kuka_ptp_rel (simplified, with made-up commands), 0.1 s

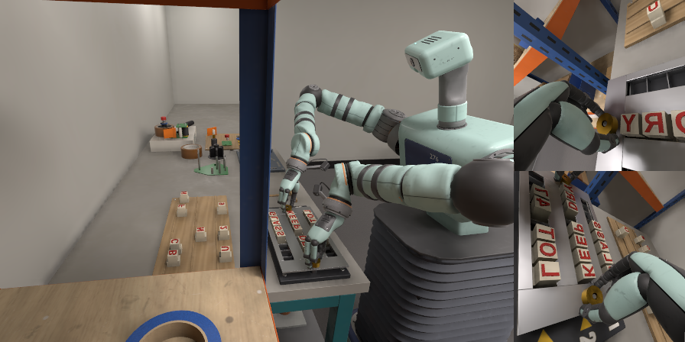R joints 114 64 -102 120 75 -45 66, 518 -79 38, 0 0 -100, 75 66 0, 17, tips 13 19 105, 13 60 106, 6 37 62. L joints 109 60 -94 121 100 -113 164, 520 172 37, 0 0 -100, -77 -63 0, 17, tips 13 -18 104, 13 -60 105, 6 -37 62. Torso joints 138. Base. Camera 744 680 470, -15 -92 -37, -99 16 2

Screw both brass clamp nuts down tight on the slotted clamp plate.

R: PTP_REL {A1 0.00, A2 0.13, A3 -0.16, A4 -0.49, A5 1.38, A6 1.40, A7 -3.61}
R: GRIP(0.0)
L: PTP_REL {A1 0.64, A2 -0.56, A3 -0.60, A4 -0.61, A5 1.39, A6 -0.56, A7 1.86}
L: GRIP(12.0)
L: SET_thumb({thumb_x 0.1, thumb_y 1.0, thumb_z 0.0})
